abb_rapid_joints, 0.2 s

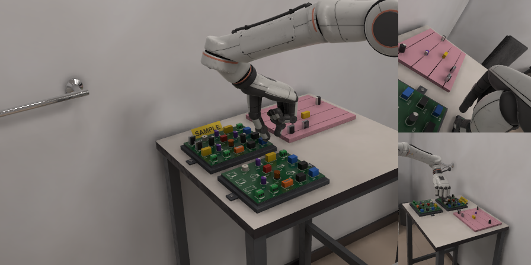R joints -22 25 85 -70 107 87, 617 71 75, -1 -5 -100, -4 -100 5, 4, tips 21 48 176, 22 85 178, 9 62 106, -14 57 94, -30 55 85. Torso joints 348. Base. Camera -331 739 654, 81 -39 -44, -46 -88 -8
MoveAbsJ [-21.7,25.4,85.5,-69.7,107.4,86.7], vmax, fine, tool0;
g_MoveTo 3.6;
Set_thumb [21.2,48.4,176.2];
Set_index [22.5,84.6,177.6];
Set_middle [9.0,62.1,105.8];
Set_ring [-14.2,57.2,93.9];
Set_little [-30.2,55.4,84.8];
Set_torso [347.8];
Set_base [0.0,0.0,0.0];

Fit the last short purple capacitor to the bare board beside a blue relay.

MoveAbsJ [-18.1,20.8,92.3,-67.5,87.4,81.5], vmax, fine, tool0;
g_MoveTo 4.1;
Set_thumb [21.2,48.2,176.3];
Set_index [22.3,85.4,177.7];
Set_middle [9.0,61.9,105.8];
Set_ring [-14.2,57.3,93.4];
Set_little [-30.0,55.6,85.0];
Set_base [-0.1,0.0,0.0];
